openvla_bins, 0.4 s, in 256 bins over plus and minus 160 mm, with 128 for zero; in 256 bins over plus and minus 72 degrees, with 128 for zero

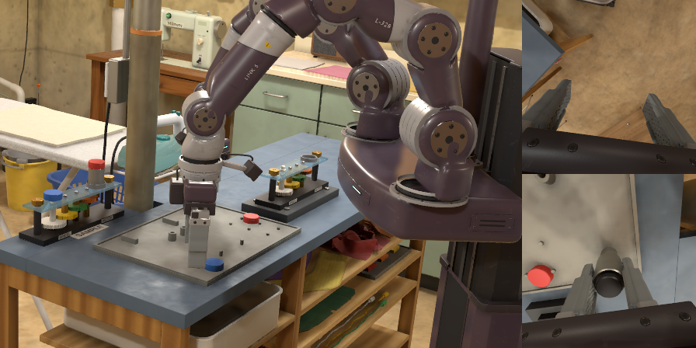R -133 30 2088, -7 96 28, -86 -20 46, 35. L -107 120 1418, -8 95 29, 13 30 -95, 94. Base. Camera 712, 8 -95 -29

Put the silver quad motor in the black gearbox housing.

130 101 121 128 128 128 0 128 128 128 128 128 128 255 128 128 128
